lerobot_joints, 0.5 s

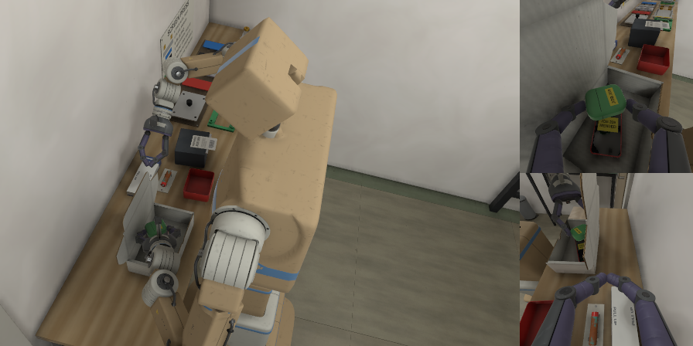R joints 53 51 -65 90 -58 20 122, 381 -184 165, 0 77 -64, 100 0 0, 0, tips 0 -6 145, 0 7 146. L joints 3 29 -47 116 -27 -35 117, 288 12 99, 38 -71 -60, -88 -47 0, 56, tips 0 36 146, 0 -36 147. Torso joints 643. Base. Camera -24 675 1242, 4 -65 -76, -97 -21 13
{"right_j1.pos": 52.8, "right_j2.pos": 51.2, "right_j3.pos": -64.6, "right_j4.pos": 90.5, "right_j5.pos": -58.3, "right_j6.pos": 20.4, "right_j7.pos": 122.4, "right_grip.pos": 0, "right_thumb_x.pos": 0.0, "right_thumb_y.pos": -6.2, "right_thumb_z.pos": 145.1, "right_index_x.pos": 0.0, "right_index_y.pos": 7.4, "right_index_z.pos": 146.4, "left_j1.pos": 2.7, "left_j2.pos": 28.6, "left_j3.pos": -47.3, "left_j4.pos": 116.2, "left_j5.pos": -26.6, "left_j6.pos": -35.5, "left_j7.pos": 117.0, "left_grip.pos": 44, "left_thumb_x.pos": 0.0, "left_thumb_y.pos": 35.9, "left_thumb_z.pos": 145.9, "left_index_x.pos": 0.0, "left_index_y.pos": -36.2, "left_index_z.pos": 146.6, "t1.pos": 643.0, "forward.pos": 0.0, "left.pos": 0.0, "turn_left.pos": 0.0}

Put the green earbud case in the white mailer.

{"right_j1.pos": 52.7, "right_j2.pos": 51.3, "right_j3.pos": -64.6, "right_j4.pos": 90.5, "right_j5.pos": -58.3, "right_j6.pos": 20.5, "right_j7.pos": 122.3, "right_grip.pos": 0, "right_thumb_x.pos": 0.0, "right_thumb_y.pos": -3.8, "right_thumb_z.pos": 144.4, "right_index_x.pos": 0.0, "right_index_y.pos": 3.3, "right_index_z.pos": 144.7, "left_j1.pos": 3.4, "left_j2.pos": 26.7, "left_j3.pos": -48.3, "left_j4.pos": 114.5, "left_j5.pos": -25.1, "left_j6.pos": -35.8, "left_j7.pos": 116.1, "left_grip.pos": 32, "left_thumb_x.pos": 0.0, "left_thumb_y.pos": 23.7, "left_thumb_z.pos": 143.8, "left_index_x.pos": 0.0, "left_index_y.pos": -18.2, "left_index_z.pos": 143.5, "t1.pos": 643.0, "forward.pos": 0.0, "left.pos": 0.0, "turn_left.pos": 0.0}
